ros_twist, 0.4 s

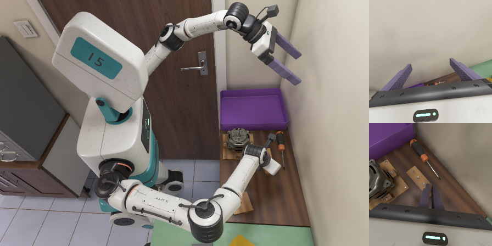R 623 -95 55, 41 27 -87, 55 -84 0, 8. L 688 23 467, 71 -29 -65, -38 -92 0, 128. Base. Camera 347 -581 970, -6 66 -75, 99 -8 -15

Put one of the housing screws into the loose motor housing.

right_twist: {linear: {x: 0.011, y: 0.073, z: 0.095}, angular: {x: 0.00, y: 0.00, z: 0.00}}
right_gripper: {position: 0.000}
left_twist: {linear: {x: 0.000, y: 0.000, z: 0.000}, angular: {x: 0.00, y: 0.00, z: 0.00}}
left_gripper: {position: 0.128}
cmd_vel: {linear: {x: 0.000, y: 0.000}, angular: {z: 0.000}}
